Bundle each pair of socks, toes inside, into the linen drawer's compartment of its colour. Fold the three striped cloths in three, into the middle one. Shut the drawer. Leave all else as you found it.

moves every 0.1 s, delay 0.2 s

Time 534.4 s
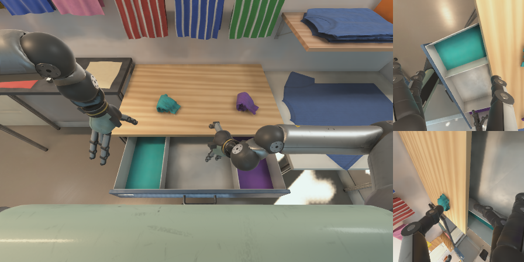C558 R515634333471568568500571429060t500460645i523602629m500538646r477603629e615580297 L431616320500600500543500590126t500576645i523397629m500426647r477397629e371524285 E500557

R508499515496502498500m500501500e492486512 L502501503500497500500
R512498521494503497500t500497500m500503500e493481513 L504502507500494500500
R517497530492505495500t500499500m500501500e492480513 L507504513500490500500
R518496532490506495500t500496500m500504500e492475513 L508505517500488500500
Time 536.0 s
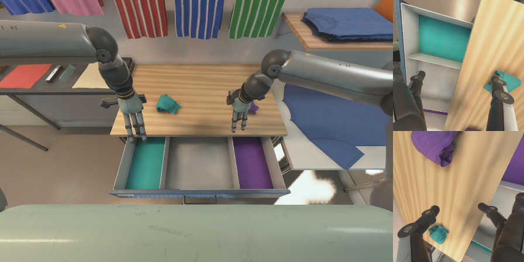C558 R541633368487593536528538412077t500452645i523602629m500547646r477603629e613554306 L441625346500600500478500598126t500576645i523397629m500426647r477397629e389527305 E500557

R516500512495487496500t500499500m500501500 L508505517500487500500
R516500511495486495500t500496500m500503500 L508506517501487500500
R515500511496486495500t500499500m500500501 L507505518501486500500
R515500510496487495500t500496500m500503500 L507505518501486500500
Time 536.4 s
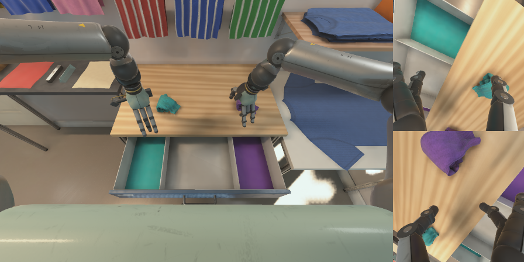C558 R548633374487595527545530416082t500450645i523602629m500549646r477603629e611553307 L444627354500600499461501592126t500576645i523397629m500426647r477397629e393529308 E500557

R515500509495487495500t500499500m500501500 L508505518501486500500
R514500508495487496500t500496500m500503500e485489511 L508506518500486500500e520505512
R514501508495487496500t500499500m500501500e485485511 L507506518500487500500
R515501507495486495500t500496500m500504500e482483511 L508506518501487500500
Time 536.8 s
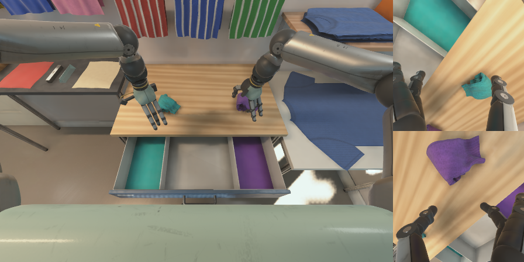C558 R555634379490598516565519427086t500448645i523602629m500551647r477603629e606549311 L448630363500600500440500580126t500576645i523397629m500426647r477397629e401532314 E500557

R514501505495487495500t500499500m500501500e480485511 L508506517501486500500
R513501504496488495500t500496500m500504500 L508505518501486500500
R512501503496488496500t500493500m500506500 L507504518501486500500
R511502501496490497500t500490500m500509500 L507505517500487500500
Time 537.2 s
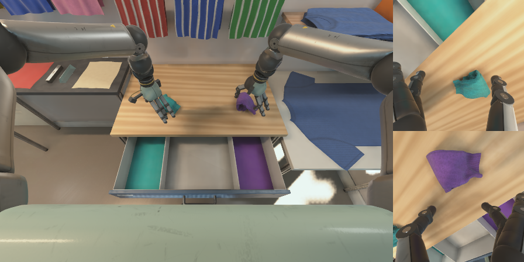C558 R560635381493599508578510439091t500445645i523602629m500554647r477603629e601544313 L451633370500600500427500568126t500576645i523397629m500426647r477397629e407535317 E500557

R509501501497492497500t500488500m500511500 L507505516500487500500
R507501500498493497500t500490500m500511499 L507504513501489501500
R505501499498494498500t500489500m500511500e489498505 L505503510501492500500
R504500498499496498500t500493501m500508500e490495504 L503502507501494500500
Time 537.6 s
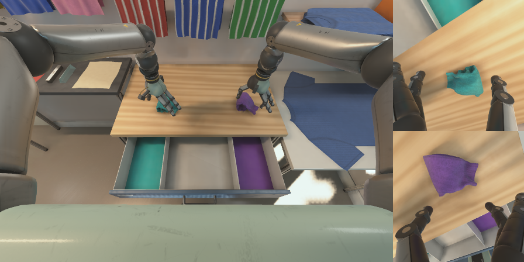C558 R566636383498600502588502453112t500435645i523602629m500565647r477603629e595542316 L455636379500600500413500550126t500576645i523397629m500426647r477397629e417539321 E500557

Rt500494500m500504500e492495503 L501501504501496500500
R501499499500499499500
L500499499
L500499499500500500500
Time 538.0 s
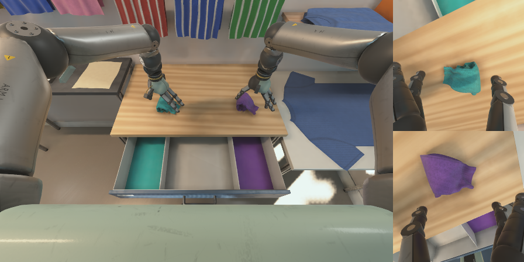C558 R567636383500600500590500457126t500425646i523602629m500574647r477603629e593540317 L456637382500600501410500543126t500576645i523397629m500426647r477397629e420541322 E500557

R499499498 L500499499
hold
hold
hold
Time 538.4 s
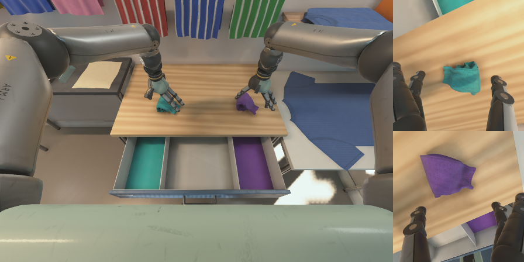C558 R567636383501600500591499458126t500424645i523602629m500574647r477603629e593540317 L456637382500600500409500543126t500576645i523397629m500426647r477397629e420541322 E500557

hold
L498499498
hold
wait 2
B502500500
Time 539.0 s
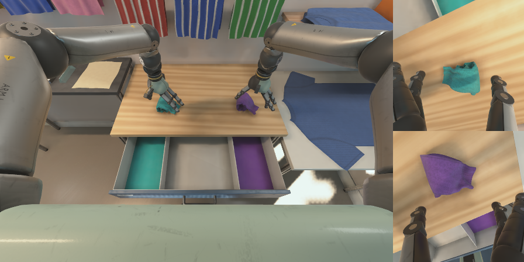C558 R567636383501600500591499457126t500424645i523602629m500574647r477603629e593540317 L456636382500600500410500543126t500576645i523397629m500426647r477397629e419541322 E500557

B510500500
R499499499 B521500499
B530499498
B532499498
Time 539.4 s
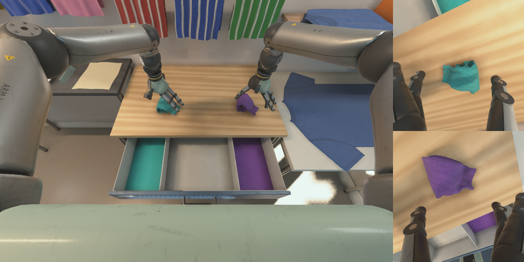C557 R567636384501600501591500457126t500424645i523602629m500574647r477603629e593540319 L456636383500600501410499543126t500576645i523397629m500426647r477397629e420541324 E500557

B526500499
B515500499
hold
hold
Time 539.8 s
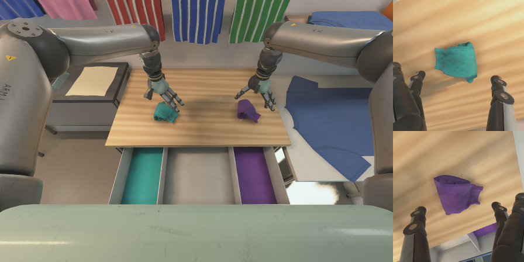C558 R567637381501600499590499457126t500424645i523602629m500574647r477603629e593539314 L456637381500600500410500543126t500576645i523397629m500426647r477397629e419540319 E500557

hold
hold
hold
hold
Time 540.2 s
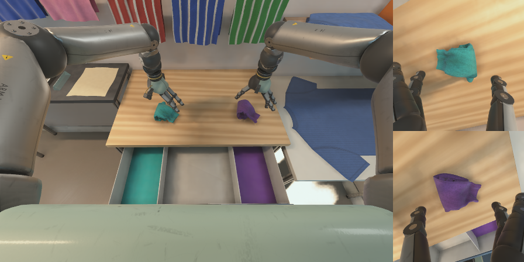C557 R567636383501600500590500457126t500424645i523602629m500574647r477603629e593540318 L456636383500600501410500543126t500576645i523397629m500426647r477397629e419541323 E500557

hold
hold
hold
hold
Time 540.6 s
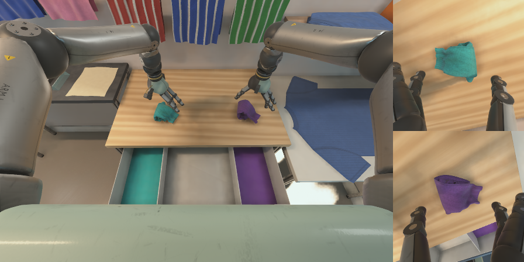C558 R567636382501600500591499457126t500424645i523602629m500574647r477603629e593540317 L456636382500600500410500543126t500576645i523397629m500426647r477397629e419541322 E500557

Li500502502r500502502
Li500509507r500509507
Li500519513r500519513
Li500522514r500525515
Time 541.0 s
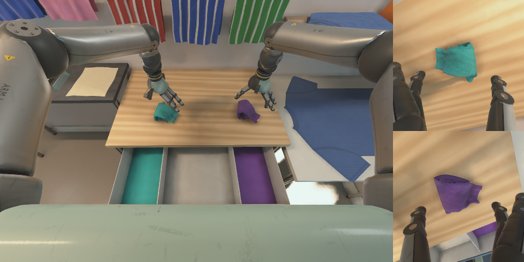C558 R567636383501600500591499457126t500424645i523602629m500574647r477603629e593540317 L456637382500600500410500543126t500576645i523400631m500426647r477399631e419541322 E500557

Li500520511r500520511
Li500513506
hold
hold
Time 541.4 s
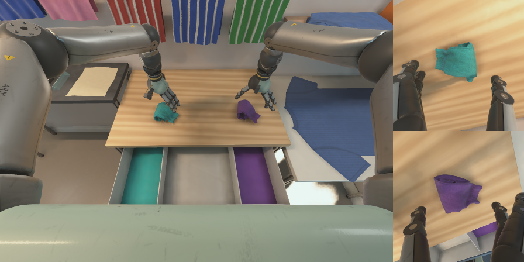C558 R567636383501600500590500457126t500424645i523602629m500574647r477603629e593540317 L456636382500600500410500543126t500576645i523423646m500426647r477424646e419541322 E500557

hold
Ri500499501r500498501 Lr500501500
Ri500492507r500491507
Ri500481513r500482512
Ri500475515r500477514
Ri500479511r500480511
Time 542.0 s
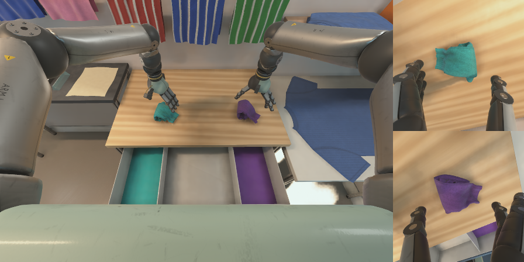C558 R567636383501600500591500457126t500424645i523595636m500574647r477594636e593540317 L456636382500600500410500543126t500575645i523426646m500426647r477426646e419541322 E500557

hold
hold
hold
Rr500498501
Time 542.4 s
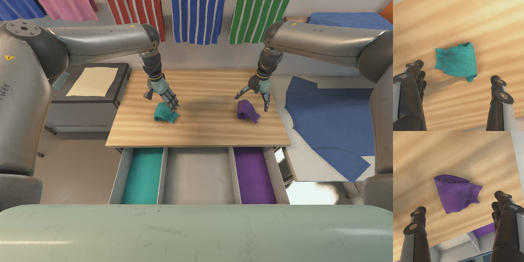C558 R567636383501600500591500457126t500424645i523575646m500574647r477575646e593540317 L456636382500600500410500543126t500575645i523426646m500426647r477426646e419541322 E500557

R498500498t500501500i500499500r500498500 L499501498i500501500r500501500
R497502498t500502499i500498500m500498500r500498500 L499503498t500499499i500503500m500502499r500502500
R495505498500501500500t500503501i500498501r500499501 L498506499500499500500t500497501i500502501m500501500r500502501
R493507498t500509503i500495502m500495502r500496502 L497508499500498499500t500491503i500504502m500504502r500504502
R493509497500501499500t500501500i500497500m500498500r500497500 L497509498t500499500i500502500m500502500r500502500
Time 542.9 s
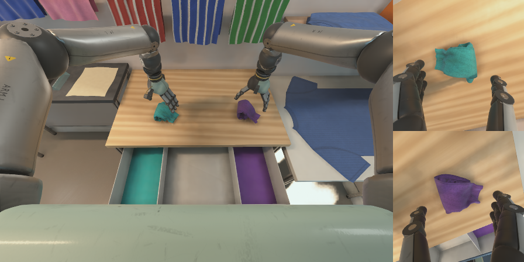C558 R566638382501600500590500457126t500427645i523573647m500572647r477573647e592541317 L455638382500600500409500542126t500574645i523428647m500428647r477428647e419542322 E500557

R494509497500501499500t500503500i500498500m500498500r500499500 L497509498499499499500t500498501i500502501m500502501r500502501
R495509498t500512503i500495502m500494502r500495502 L498509498t500489503i500506501m500507501r500506501
R496509498500501500500t500499498i500500499m500500499r500500499 L499510498500499500500t500501498i500500499m500500499r500500499
R497509498t500500498i500498499m500498499r500498499 L499510499500498500500t500500498i500502499m500502499r500502499
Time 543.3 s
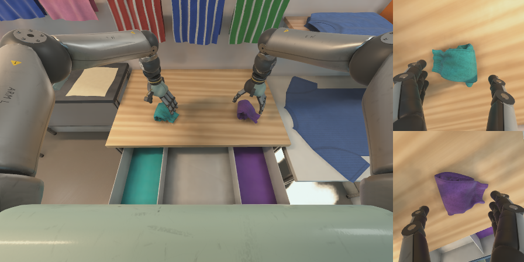C558 R564642382501600500590499456119t500432647i523569648m500568648r477570648e591543318 L455642382501600499409501540121t500570647i523431648m500431648r477431648e419545322 E500557

R497509499500501500500t500497497 L499510499t500503497i500500499m500500499r500500499
R498510499t500500498i500498499m500498499r500498499 L500510498t500499500i500501500m500501500
R499510498t500505501i500497500m500498500r500498500 L500510498t500488502i500506501m500506501r500506501
R500510498t500516503i500492502m500492502r500492502 L499509499t500499499i500501499m500501499r500501499
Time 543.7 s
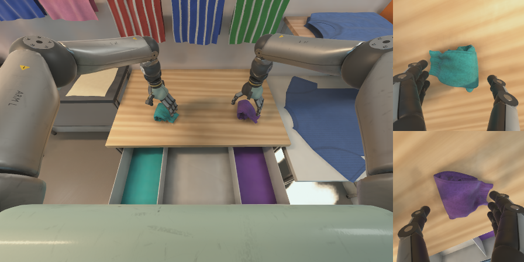C558 R562647382501600499589498455116t500433645i523566647m500566647r477567647e589546319 L454647382501600499408501539118t500569646i523433647m500433647r477433647e420548322 E500557

R500510498t500501500i500498500m500499500r500499500 L500509499t500496500i500501500m500501500r500501500
R499510499t500499500m500499500 L500509498t500505498i500498499m500498499r500498499
R499509499t500502500i500498500m500498500r500498500 L499509498t500503499
R499507498t500496498i500502499m500501499r500500499 L499507499
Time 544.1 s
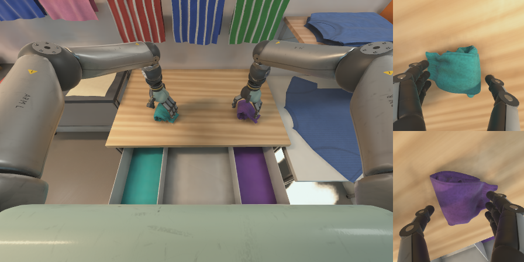C558 R562651382501600499589499455106t500438646i523562647m500563647r477564648e588549319 L454652382501600499408501539112t500564646i523435647m500435647r477435647e421550323 E500557

R500504498 L500504499
L500501498
R500500499i500501500
Rt500499500
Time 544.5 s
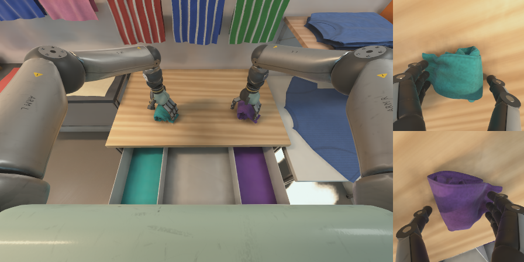C558 R562654382501600499589498455110t500435645i523564647m500563647r477563647e588550320 L454654382501600499408501539115t500567645i523435647m500434647r477435647e421552323 E500557

hold
hold
R500501498 L499500499
R500502498 L499502498
R500503499 L500503498
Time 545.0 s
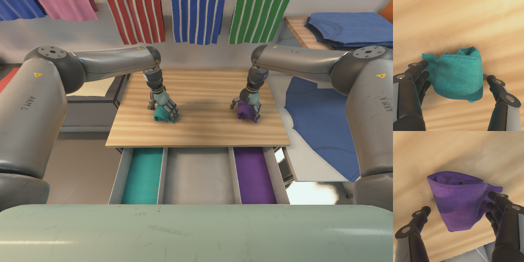C558 R562654382501600499589499455111t500434645i523564647m500563646r477564647e588551320 L454654382501600499408501539115t500567645i523435647m500434647r477435647e421552323 E500557

R500503499 L500502499
R500503499 L500502499
R500503499 L500503498
R500503498 L500503498
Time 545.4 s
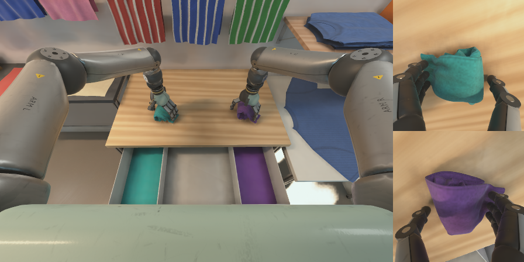C558 R562656382501600499589499455111t500434645i523564647m500563646r477564647e587552320 L454656382501600499408501539115t500567645i523435647m500434647r477435647e422553323 E500557

R500503498 L499502499
hold
hold
Lm500501500
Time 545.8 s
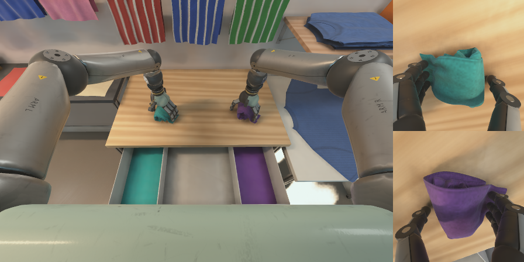C558 R562658382501600499589499455111t500434645i523564647m500563646r477564647e587553320 L454657382501600499408502539115t500567645i523434647m500434647r477434647e422554323 E500557

Lr500501500
hold
R500500499 L500500498
L500501498
R499500498
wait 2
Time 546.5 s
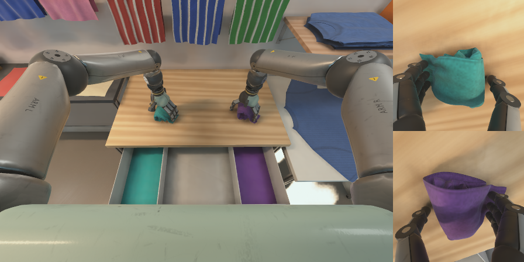C558 R562658382501600499589499455111t500434645i523564647m500563646r477564647e587553320 L454657382502600499408502539114t500567645i523435647m500435647r477435646e422554323 E500557

L500500499500500500500
hold
R500499499
hold
R500500499 Li500501500
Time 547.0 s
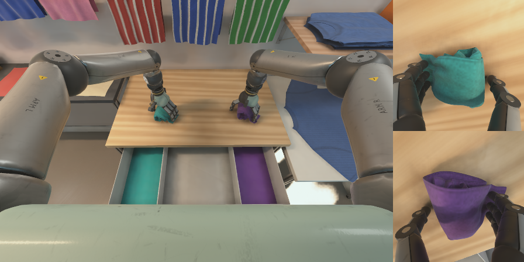C558 R562658382501600499589499455111t500434645i523564647m500563646r477564647e587553320 L454657382502600499408502539114t500567645i523435647m500435647r477435646e422554323 E500557

hold
R500500498
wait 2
R500500499
hold
Rt500502500i500499500m500498500r500498500 Lt500498499i500502500m500502500r500502500
Rr500499500 Lt500498500m500501500r500501500
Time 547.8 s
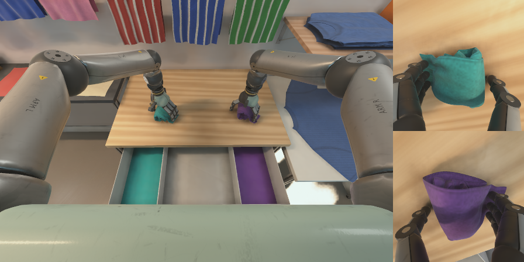C558 R562658382501600499589499455109t500435645i523564647m500562646r477563646e587553320 L454657382502600499408502539112t500566645i523436646m500436646r477436646e422554323 E500557

Rt500507502i500497501m500496501r500497501 Lt500494501i500504501m500504501r500504501
Rt500512502i500494501m500494501r500494501 Lt500489502i500506501m500507501r500507501
Rt500512502 Lt500489502i500506501
Rt500513501i500494501m500495501r500494501 Lt500488502i500506501m500506501r500507501
Rt500512501i500495501m500495501r500495501 Lt500489501i500506501m500506501r500506501
Ri500495500m500495500r500495500 Lt500490501i500506501r500505501
Rt500509500m500495500r500495500 Lt500491500i500505500m500505500r500505500
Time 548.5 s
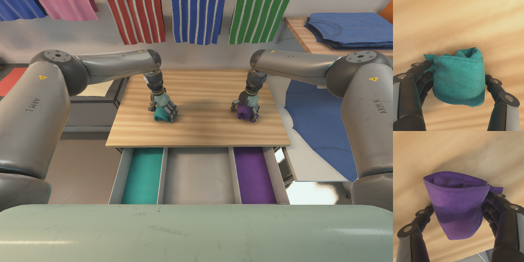C558 R562658382501600500589499455095t500444646i523558648m500557647r477558647e587553320 L454657383502600499408502539099t500558646i523442647m500441647r477442647e422554323 E500557

Rt500493499i500503499m500504499r500503499 Lt500508498i500496499m500496499r500496499
Rt500494498i500503499m500503499r500502499 Lt500507498i500497499m500498499r500497499
Ri500501499 Lt500503498i500499499m500499499r500499499
Rt500495498 Lt500494500i500503500m500504500r500504500
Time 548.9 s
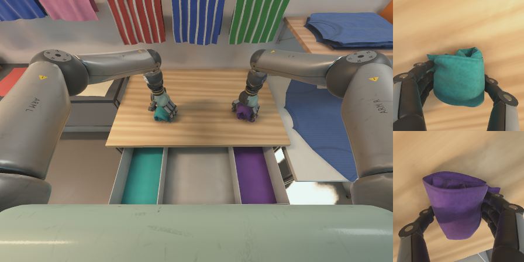C558 R562658382501600500589499455087t500448646i523555648m500554647r477554647e587553320 L454657383502600499408502539091t500553647i523445648m500444647r477445647e422554323 E500557

Rt500498499 Lt500501500i500500499m500501500r500500499
Lt500503500i500499500r500499500
Rt500503500i500497500m500498500r500497500 Lt500501500i500501500m500501500r500501500
Rt500505501i500498500r500498500 Lt500495500i500503500m500503500r500504500
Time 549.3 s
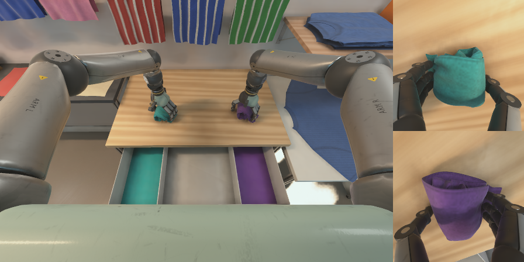C558 R562658382502600499589498455096t500442644i523556646m500556647r477556646e586553320 L454657382502600499408502539096t500557645i523443646m500443647r477443646e422554323 E500557

Rt500510502i500496501m500495501r500495501 Lt500489501i500506501m500506501r500507501
Rt500515501i500493501m500493501r500493501 Lt500486500i500507501m500508501r500508501
Rt500512501i500494501m500494501r500494501 Lt500487500i500507501r500507501
Rt500511500i500495500m500495500r500495500 Lt500490499i500506500m500506500
Rt500509500i500495500m500495500r500495500 Lt500493500i500505500m500505500r500505500
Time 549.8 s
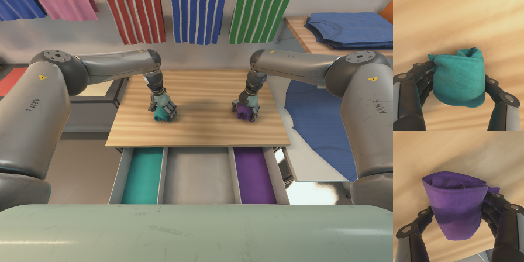C558 R562658382501600500589499455087t500448646i523553647m500552647r477553647e587553320 L454657383502600499408502539086t500551646i523447647m500447647r477448647e422554323 E500557

Rt500509499i500495500m500495500r500495500 Lt500497500
Ri500495500m500495500r500495500 Lt500496500i500504500m500505500r500505500
Rt500507499i500495500m500495500r500494500 Lt500498500
Rt500508499i500492499m500492499r500491499 Lt500494499i500507500m500508500r500507500
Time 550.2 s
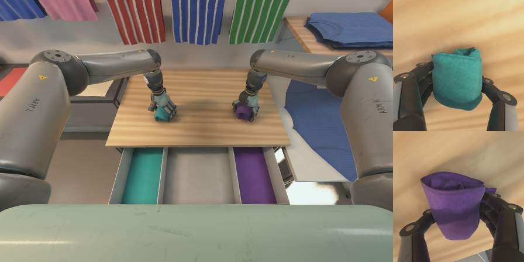C558 R562658382501600499589499455071t500458645i523547647m500547647r477547647e586553320 L455657383502600499408502539073t500542645i523452647m500452647r477452647e422554323 E500557

Rt500505499 Lt500496499
Rt500502500i500494500m500494500r500494500 Lt500498500m500505500
Rt500498500i500498500m500498500r500498500 Lt500501500i500502500m500502500r500502500
Rt500493500i500502500m500502500r500502500 Lt500505500i500499500m500499500r500499500
